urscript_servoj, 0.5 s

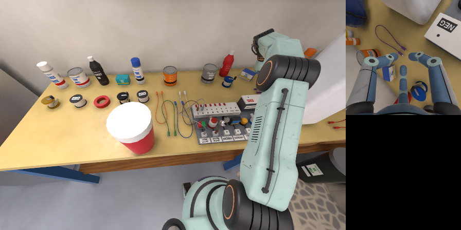R joints 25 50 49 147 -66 78, 597 -417 190, -2 -57 -82, 2 82 -57, 28, tips 0 -22 147, 19 11 146, -19 11 147. Torso joints 317. Base. Head -5 55. Camera 39 206 638, 57 -5 -82, -9 -100 0
servoj([0.4313, 0.8704, 0.8554, 2.5631, -1.1589, 1.3596])
rq_move(205)
set_thumb([0.000, -0.022, 0.147])
set_index([0.019, 0.011, 0.146])
set_middle([-0.019, 0.011, 0.147])
set_torso([0.317])
set_base([0.000, 0.000, 0.0000])
set_head([-0.0853, 0.9581])

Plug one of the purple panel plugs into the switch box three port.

servoj([0.4303, 0.8594, 0.8740, 2.5604, -1.1531, 1.3655])
rq_move(206)
set_middle([-0.020, 0.011, 0.146])
set_base([0.040, -0.055, 0.0037])
set_head([-0.0865, 0.9581])
